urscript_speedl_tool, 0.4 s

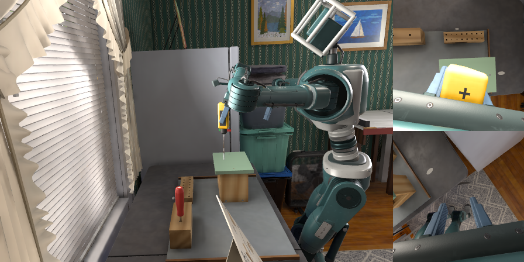R 397 332 1645, -34 93 -12, 37 25 89, 44. L 103 235 1178, -36 93 10, 27 0 96, 42. Base. Camera 1351, -1 23 97, 100 4 0

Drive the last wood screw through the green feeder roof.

speedl(in_tool([0.000, 0.000, 0.000, 0.00, 0.00, 0.00]), a=5) # right
rq_move(153) # right
speedl(in_tool([-0.100, -0.054, 0.005, 0.00, 0.00, -0.02]), a=5) # left
rq_move(181) # left
set_base([0.000, 0.000, 0.000])
